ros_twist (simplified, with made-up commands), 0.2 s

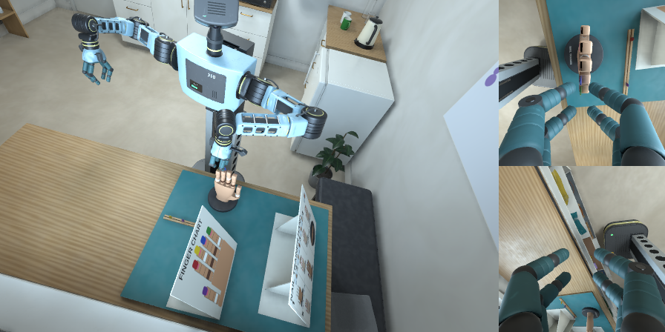R 283 -441 291, 17 13 -98, -98 15 -15, 31, tips 19 -24 131, 19 24 131, -19 23 131, -19 -24 131. L 371 238 261, -1 -2 -100, 99 14 -1, 16, tips 18 16 131, 19 -16 131, -19 -15 131, -19 15 131. Base. Camera 911 508 1051, -59 -17 -79, -45 88 15

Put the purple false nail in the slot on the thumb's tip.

right_twist: {linear: {x: -0.002, y: 0.001, z: 0.001}, angular: {x: 0.00, y: 0.00, z: 0.00}}
right_gripper: {position: 0.032}
right_thumb: {thumb_x: 0.000, thumb_y: 0.000, thumb_z: 0.000}
right_index: {index_x: 0.000, index_y: 0.000, index_z: 0.000}
right_middle: {middle_x: 0.000, middle_y: 0.000, middle_z: 0.000}
right_ring: {ring_x: 0.000, ring_y: 0.000, ring_z: 0.000}
left_twist: {linear: {x: 0.104, y: -0.012, z: 0.095}, angular: {x: 0.06, y: -0.02, z: 0.04}}
left_gripper: {position: 0.015}
left_thumb: {thumb_x: 0.000, thumb_y: 0.000, thumb_z: 0.000}
left_index: {index_x: 0.000, index_y: 0.000, index_z: 0.000}
left_middle: {middle_x: 0.000, middle_y: 0.000, middle_z: 0.000}
left_ring: {ring_x: 0.000, ring_y: 0.000, ring_z: 0.000}
cmd_vel: {linear: {x: 0.000, y: 0.000}, angular: {z: 0.00}}
